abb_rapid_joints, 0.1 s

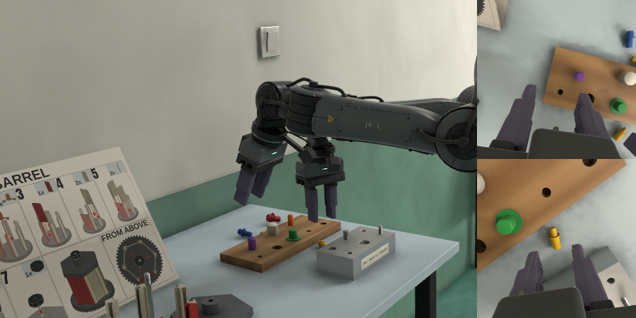R joints 6 -3 -16 89 -11 -96 80, 448 -109 78, 0 0 -100, -80 -60 0, 34. L joints 19 -5 -22 83 -13 -79 13, 575 17 162, 37 -16 -92, -39 -92 0, 44. Torso joints 572. Base. Camera 289 1142 490, 26 -94 -21, -97 -25 -7
T_ROB_R: MoveAbsJ [6.1,-2.7,-15.8,89.1,-11.0,-96.0,79.9], vmax, fine, tool0;
T_ROB_R: g_MoveTo 34.3;
T_ROB_L: MoveAbsJ [18.8,-5.1,-21.9,83.4,-13.2,-78.6,13.2], vmax, fine, tool0;
T_ROB_L: g_MoveTo 44.1;
Set_torso [572.2];
Set_base [0.0,0.0,0.0];

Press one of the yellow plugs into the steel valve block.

T_ROB_R: MoveAbsJ [6.0,-3.0,-15.6,90.8,-10.5,-97.7,79.3], vmax, fine, tool0;
T_ROB_L: MoveAbsJ [18.9,-5.6,-21.4,84.6,-13.3,-80.3,12.8], vmax, fine, tool0;
Set_torso [546.6];
Set_base [0.1,0.0,0.0];
